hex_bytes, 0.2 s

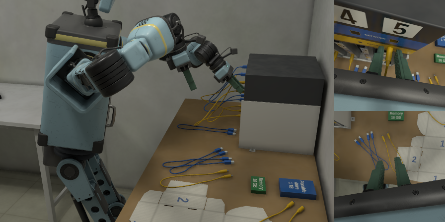R 76 415 1207, 38 92 1, 6 -1 -100, 22. L 293 535 1496, 69 71 -18, -25 0 -97, 22. Base. Camera 1632, -1 39 92, 100 2 0

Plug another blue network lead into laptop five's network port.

800800800800800800CD07EB7FF75F800800800CC4800800800
